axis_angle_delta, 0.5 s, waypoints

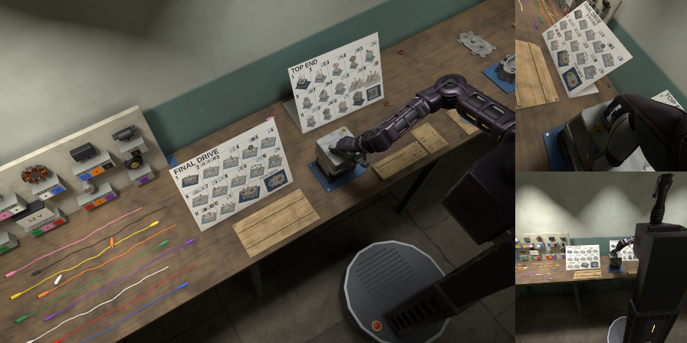R 453 137 193, 0 0 -100, 87 49 0, 33, tips 13 8 92, 13 71 92, 6 37 61, -8 34 53, -18 32 49. Base. Camera -43 695 1407, 44 -19 -88, -49 -87 -5

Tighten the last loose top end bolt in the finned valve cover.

position: -1.3 -0.9 3.1; rotation: -0.49 -0.21 0.85 0.1; gripper: 3.3; thumb: 0.0 0.0 0.1; index: 0.0 0.0 0.0; middle: 0.0 0.0 0.0; ring: 0.0 0.0 0.3; little: 0.0 0.0 0.0
base: 0.0 0.0 0.0
